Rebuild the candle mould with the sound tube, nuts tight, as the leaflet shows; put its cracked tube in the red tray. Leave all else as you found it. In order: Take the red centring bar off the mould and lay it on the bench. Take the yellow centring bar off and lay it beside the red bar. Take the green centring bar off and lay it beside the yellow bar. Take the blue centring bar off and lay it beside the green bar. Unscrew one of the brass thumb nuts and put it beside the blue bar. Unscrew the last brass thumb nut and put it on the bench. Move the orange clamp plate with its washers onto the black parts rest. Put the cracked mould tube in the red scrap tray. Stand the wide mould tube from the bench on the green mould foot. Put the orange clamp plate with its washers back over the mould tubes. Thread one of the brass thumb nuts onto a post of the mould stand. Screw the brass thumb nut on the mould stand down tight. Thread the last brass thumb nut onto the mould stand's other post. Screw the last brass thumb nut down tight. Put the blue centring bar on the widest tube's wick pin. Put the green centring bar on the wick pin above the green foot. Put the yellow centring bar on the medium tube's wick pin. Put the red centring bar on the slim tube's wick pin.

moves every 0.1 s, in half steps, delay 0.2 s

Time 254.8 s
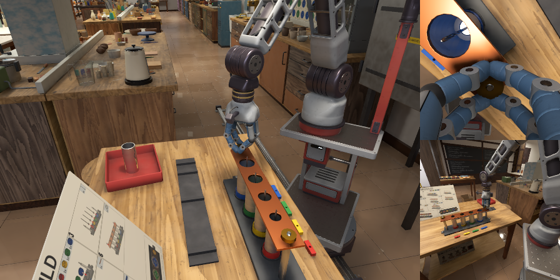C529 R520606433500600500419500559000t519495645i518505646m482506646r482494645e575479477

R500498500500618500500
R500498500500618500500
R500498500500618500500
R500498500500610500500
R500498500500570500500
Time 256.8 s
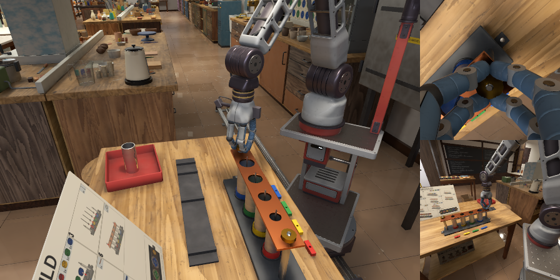C529 R520606433500600500550500587001t519492646i518508646m482508646r482491646e575479477

R500502500500382500500t500499500i500501500m500502500r500499500
R500502500500382500500t500501500i500499500m500499500r500501500
R500500500500382500500
R500500500500382500500
R500500500500384500500
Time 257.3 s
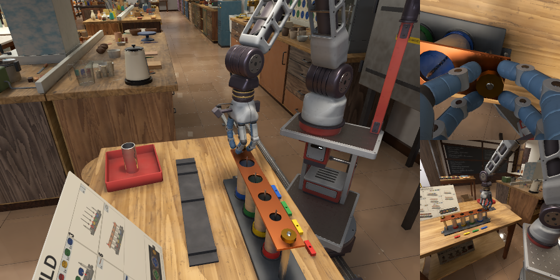C529 R520605433500600500452500588015t518484647i518515647m482516647r482485647e575479477

R500500500500384500500
R500500500500382500500
R500500500500382500500
R500500500501382498500
R499500502501382498500
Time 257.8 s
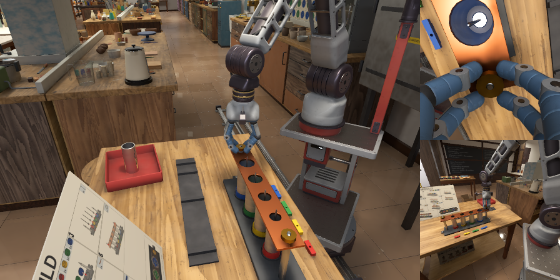C529 R520605433499600500401499487014t518485647i518515647m482515647r482486647e575479477

R500500500498382499500
R500500500498382499500
R500500500500382500500
R500500500500382500500
R500500500500384500500
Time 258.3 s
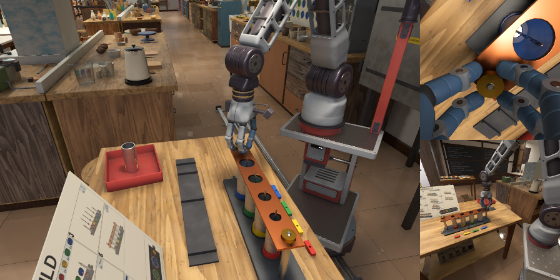C529 R520605433500600500456500410013t518485647i518515647m482515647r482486647e575479477

R500500500500384500500
R500500500500382500500
R500500500500382500500
R500500500500382500500
R500500500500382500500
